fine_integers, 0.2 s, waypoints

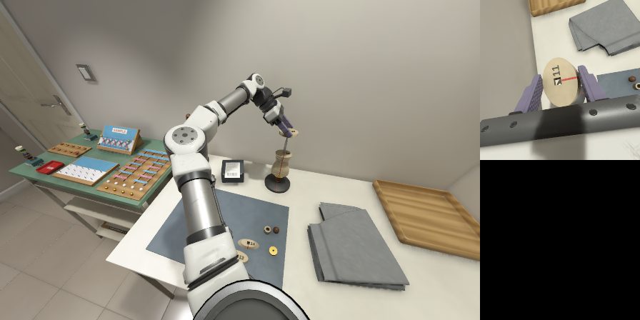R 854 -96 329, -9 -70 -71, -99 12 0, 56. Base. Head 9 40. Camera 254 13 656, 75 12 -65, 15 -99 0
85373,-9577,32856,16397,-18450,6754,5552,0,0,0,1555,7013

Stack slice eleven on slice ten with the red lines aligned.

85458,-9463,31954,16393,-18450,6750,4570,-15,16,1,1551,7012
